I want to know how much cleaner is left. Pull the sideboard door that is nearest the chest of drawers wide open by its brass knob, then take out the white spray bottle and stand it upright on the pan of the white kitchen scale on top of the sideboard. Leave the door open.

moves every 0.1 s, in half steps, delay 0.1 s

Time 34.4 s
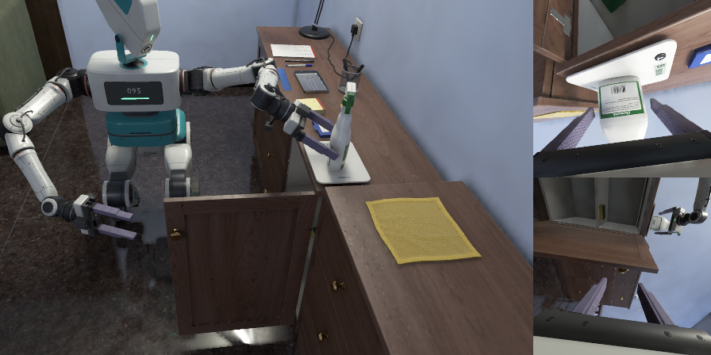C539 R416732473596500473500400500070e310694541 L566675514588544483519500598128e511658600

L405500519e493480507
L407502519502502502500
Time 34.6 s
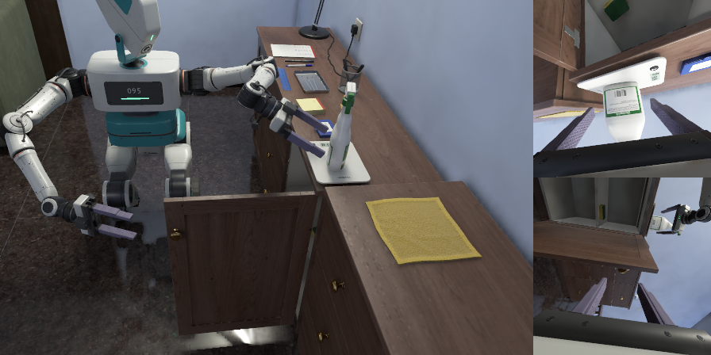C539 R416732473596500473500400500070e310694541 L555675516588544482520501598128e511657601

L413504518502502504500
L430506514502502504500
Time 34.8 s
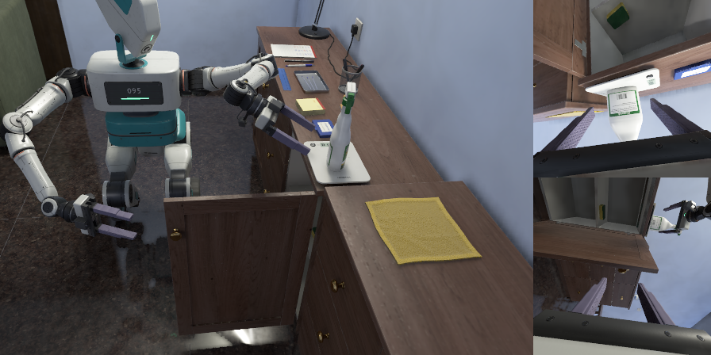C539 R416732473596500473500400500070e310694541 L545675518588544481521500598128e511655601

L449506508502502502500
L473504505
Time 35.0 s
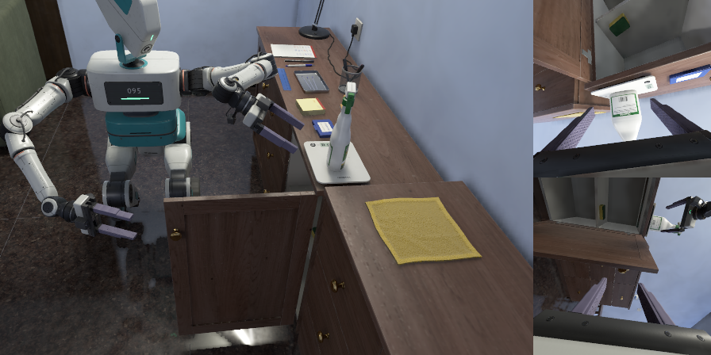C539 R416732473596500473500400500070e310694541 L537675520587545480522501597128e510655601

hold
hold
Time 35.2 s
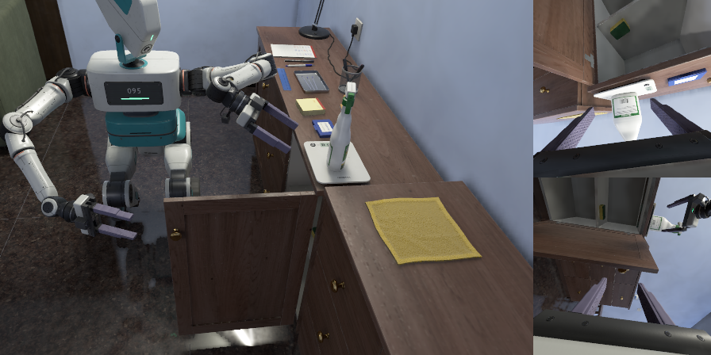C539 R416732473596500473500400500070e310694541 L533676521587546480523500597128e509654600

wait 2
L500502500
L500502498
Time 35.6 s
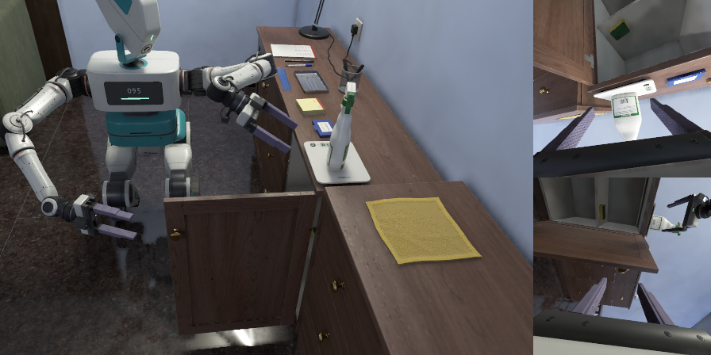C539 R416732473596500473500400500070e310694541 L533676521587546480523500597128e509654600

L502502498
hold
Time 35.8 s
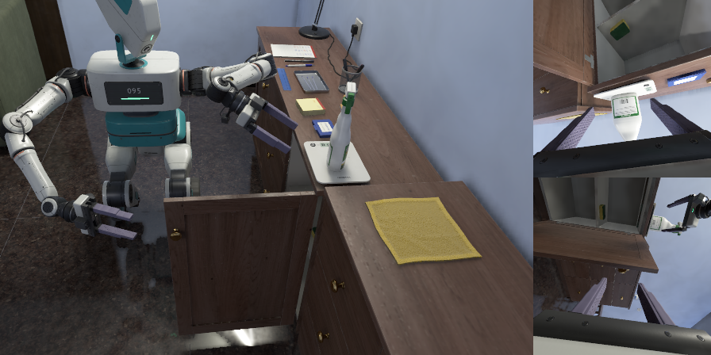C539 R416732473596500473500400500070e310694541 L533676520587546480523500597128e509654600

hold
hold
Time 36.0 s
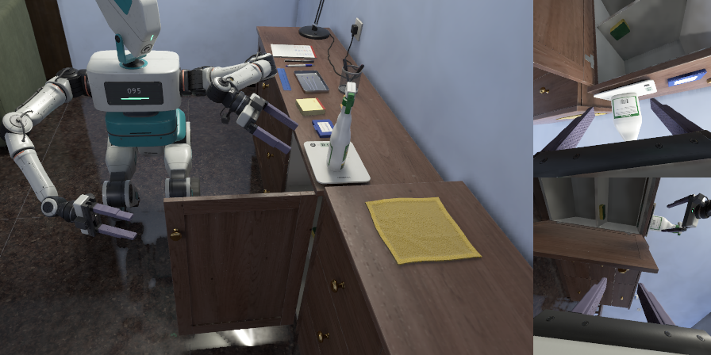C539 R416732473596500473500400500070e310694541 L534676520587546480523500597128e509654600

hold
hold
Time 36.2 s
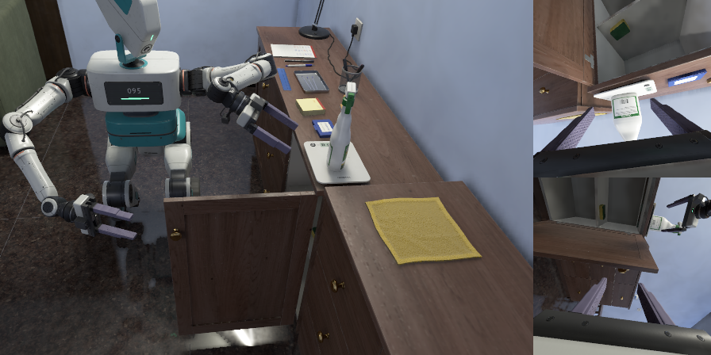C539 R416732473596500473500400500070e310694541 L534676520587546480523500597128e509654600

hold
hold
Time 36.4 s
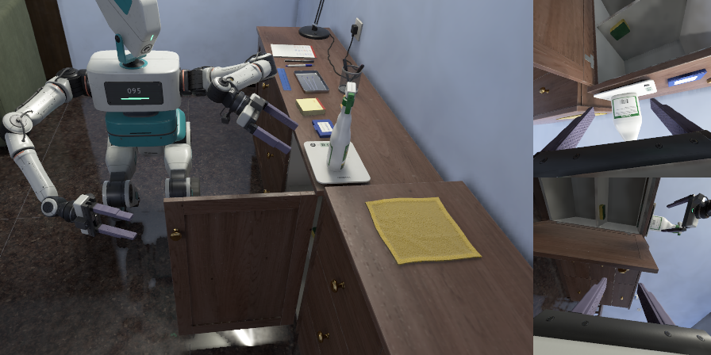C539 R416732473596500473500400500070e310694541 L534676520587546480523500597128e509654600

hold
hold
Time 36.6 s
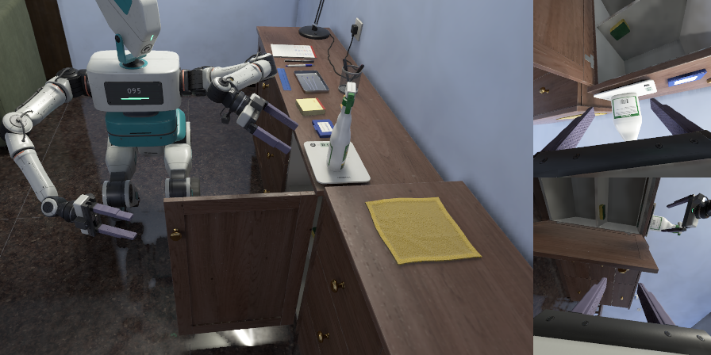C539 R416732473596500473500400500070e310694541 L534676520587546480523500597128e509654600

done
